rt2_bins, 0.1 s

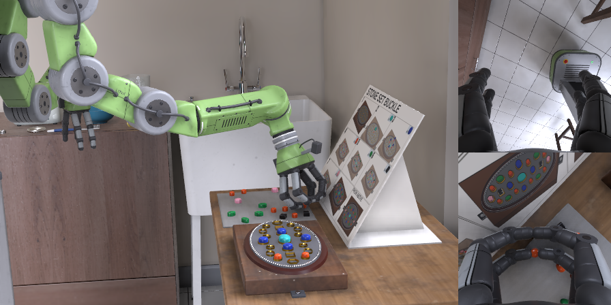R 589 -306 13, 14 -40 -91, -94 -34 1, 0, tips 18 -8 127, 18 5 126, -18 12 129, -18 -12 129. L 278 427 86, 0 0 -100, 0 -100 0, 126, tips 18 74 147, 18 -74 147, -18 -74 147, -18 74 147. Base. Camera -367 -1688 541, 46 86 -23, 87 -48 -4

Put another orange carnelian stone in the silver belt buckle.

0 126 125 137 128 128 128 243 128 128 128 128 128 128 128 128 128 128 128 128 128 128 128 128 128 128 0 128 128 128 128 128 128 128 128 128 128 128 128 128 128 128
